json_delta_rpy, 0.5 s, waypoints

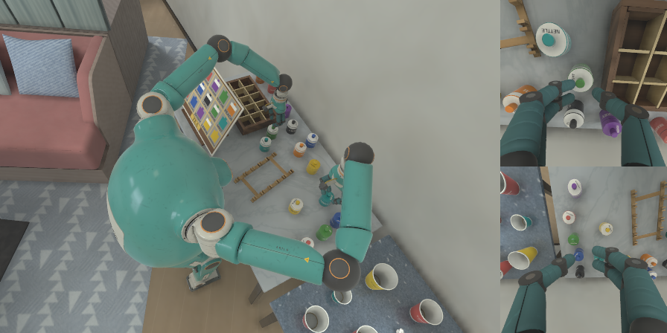R 440 -265 1109, -1 -1 -100, 0 100 -1, 25, tips 0 -21 145, 12 20 147, -12 20 147. L 559 233 893, -1 0 -100, 1 100 0, 24, tips 0 21 145, 12 -20 146, -12 -21 146. Base. Camera -72 -479 1970, 32 42 -85, 87 -48 9

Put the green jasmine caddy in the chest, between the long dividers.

{"right": {"position": {"x": -0.3, "y": 0.9, "z": 0.0}, "rotation": {"roll": 0.6, "pitch": -0.5, "yaw": 0.0}, "thumb": {"thumb_x": 0.0, "thumb_y": -0.5, "thumb_z": -0.6}, "index": {"index_x": 0.0, "index_y": 0.4, "index_z": 0.3}, "middle": {"middle_x": 0.0, "middle_y": 0.4, "middle_z": 0.3}}, "left": {"position": {"x": 1.9, "y": -6.0, "z": -0.5}, "rotation": {"roll": -0.1, "pitch": -0.2, "yaw": -0.1}, "thumb": {"thumb_x": 0.0, "thumb_y": 0.1, "thumb_z": 0.0}, "index": {"index_x": 0.0, "index_y": -0.1, "index_z": -0.1}, "middle": {"middle_x": 0.0, "middle_y": -0.1, "middle_z": -0.1}}}
